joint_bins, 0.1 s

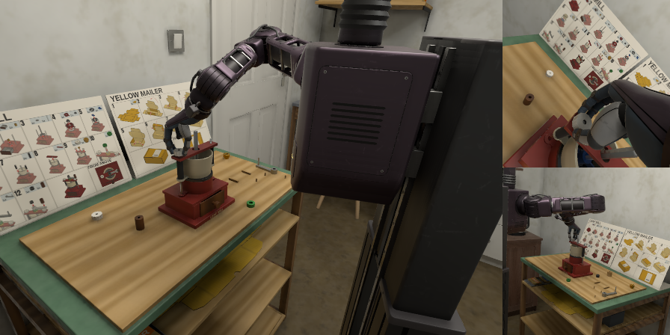R joints 107 57 -119 138 47 -76 101, 427 -177 218, 0 2 -100, 98 -21 -1, 19, tips 12 24 104, 20 55 105, 5 56 106, -8 35 47, -18 35 42. Torso joints 721. Base. Camera 103 488 523, 17 -88 -43, -98 -22 5

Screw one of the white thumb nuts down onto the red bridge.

144 101 108 118 155 129 177 14 128 128 128 128 128 128 128 128 128 128 128 128 128 128 128 128 128 128 128
